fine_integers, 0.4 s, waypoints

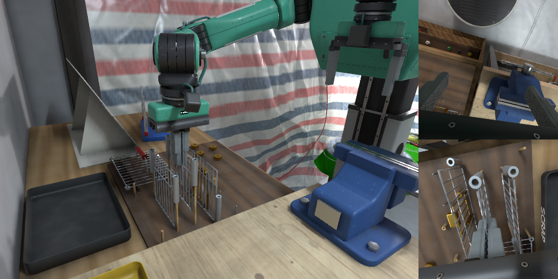R 659 -65 132, 0 0 -100, 99 -10 0, 2. L 323 101 282, 0 0 -100, 0 100 0, 110. Base. Camera 911 373 387, -55 -74 -39, -81 59 2
65902,-6502,13211,23319,21041,48,155,32332,10136,28246,-1,-31396,-11,11000,0,0,0

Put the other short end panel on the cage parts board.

65893,-6454,12220,23316,21044,62,0,32316,10133,28250,0,-31391,-18,11000,-7,5,-2
